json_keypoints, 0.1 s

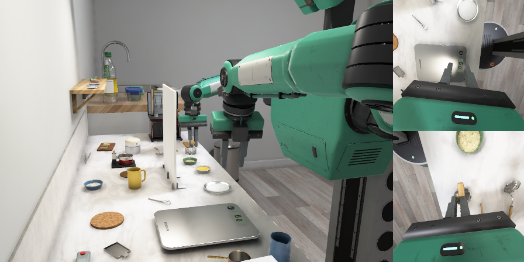R 303 -495 39, 0 14 -99, 100 -3 0, 9. L 371 76 157, -3 -25 -97, -98 17 -1, 30. Base. Camera 663 759 405, -28 -93 -23, -96 28 1
{"right": {"points": [302.9, -511.6, 157.7, 288.5, -494.3, 38.9, 317.7, -495.2, 38.8]}, "left": {"points": [375.2, 105.7, 273.1, 346.5, 80.0, 156.7, 395.8, 71.4, 157.2]}, "base": [0.0, 0.0, 0.000]}

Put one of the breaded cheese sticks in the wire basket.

{"right": {"points": [302.8, -511.1, 153.6, 289.0, -493.9, 34.8, 317.4, -494.8, 34.7]}, "left": {"points": [375.0, 105.9, 273.1, 346.4, 80.2, 156.7, 395.6, 71.6, 157.3]}, "base": [-0.1, -0.2, 0.000]}
